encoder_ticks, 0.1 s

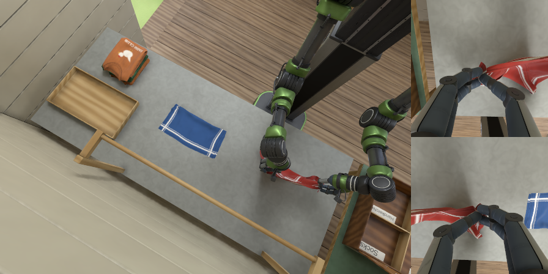R joints -8 25 87 39 -101 95, 627 -81 204, 17 0 -99, 18 -98 4, 0, tips 0 -5 141, 12 5 144, -12 6 144. L joints 4 14 101 43 -106 96, 571 181 203, 17 -1 -99, -4 -100 0, 0, tips 0 8 145, 12 -3 146, -12 -4 146. Torso joints 742. Base. Camera 867 -321 1157, -23 -8 -97, -50 87 5
1959,2329,3033,2494,901,3129,0,0,-5,141,12,5,144,-12,6,144,2094,2210,3203,2534,844,3139,0,0,8,145,12,-3,146,-12,-4,146,742,0,0,2048

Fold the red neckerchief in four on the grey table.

1979,2337,3077,2501,882,3158,0,0,10,133,12,-8,138,-12,-8,138,2080,2246,3213,2537,841,3169,0,0,-16,131,12,16,136,-12,15,136,742,0,0,2048
